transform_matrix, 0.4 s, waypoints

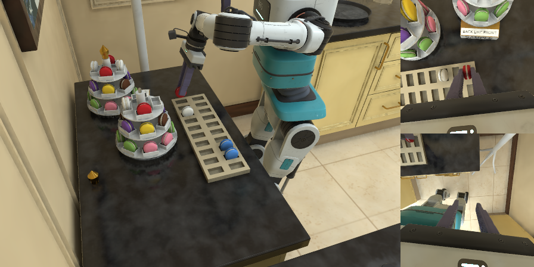R 240 -179 249, 0 0 -100, 0 -100 0, 50. L 442 101 68, 31 6 -95, 21 -98 0, 21. Base. Camera 472 1120 707, -7 -76 -64, -99 10 -1
right matrix: 1.000 0.000 0.001 0.240 0.000 -1.000 0.003 -0.179 0.001 -0.003 -1.000 0.249; gripper: 0.050
left matrix: 0.930 0.206 0.305 0.442 0.197 -0.979 0.060 0.101 0.311 0.004 -0.950 0.068; gripper: 0.021
base: 0.000 0.000 0.000

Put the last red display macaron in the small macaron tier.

left matrix: 0.932 0.197 0.305 0.502 0.186 -0.980 0.065 0.172 0.311 -0.004 -0.950 0.189; gripper: 0.015
